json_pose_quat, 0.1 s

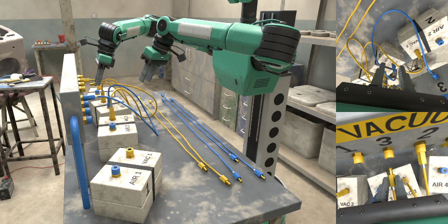R 780 -1 1004, 34 0 -94, 1 -100 1, 15. L 610 150 1038, 39 -26 -88, 78 60 17, 31. Base. Camera 853 1073 1270, -32 -88 -36, -94 34 -1
{"right": {"position": [0.780, -0.001, 1.004], "rotation": [0.003, 0.985, 0.003, 0.174], "gripper": 0.015}, "left": {"position": [0.610, 0.150, 1.038], "rotation": [0.239, 0.448, 0.861, -0.026], "gripper": 0.031}, "base": [0.000, 0.000, 0.000]}

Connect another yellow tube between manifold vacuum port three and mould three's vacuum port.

{"right": {"position": [0.781, -0.001, 1.004], "gripper": 0.000}, "left": {"position": [0.611, 0.150, 1.038]}}
